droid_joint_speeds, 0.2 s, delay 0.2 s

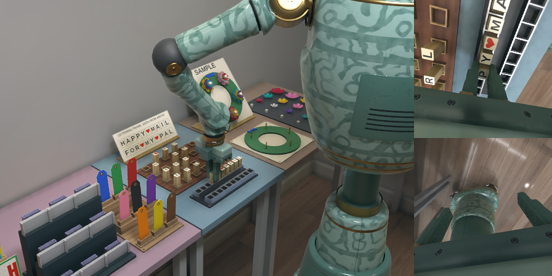R joints 9 -3 -12 85 37 -114 49, 379 -161 86, 0 0 -100, 0 -100 0, 110. L joints -27 67 -35 104 49 -49 18, 128 423 42, 0 0 -100, -58 -82 0, 15. Torso joints 537. Base. Camera -1210 314 924, 87 8 -49, 10 -99 1

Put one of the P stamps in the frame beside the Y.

[0.00, 0.00, 0.00, 0.00, 0.00, 0.00, 0.00, 0.00, 0.01, -0.01, -0.01, -0.02, 0.01, 0.00, -0.02, 0.71, 0.000, 0.000, 0.000, 0.00]
